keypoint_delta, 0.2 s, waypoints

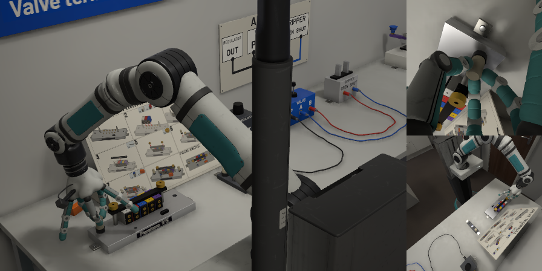R -309 865 1249, 24 97 -1, -23 7 97, 17, tips 0 -16 146, 99 -32 140, 11 13 146, -9 13 146, -100 -32 140. Base. Camera 935, -2 45 89, 100 3 0

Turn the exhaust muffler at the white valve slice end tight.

R500500502497501501501500493t500499500i505498497m500501500r499500500l495498497 B500500500
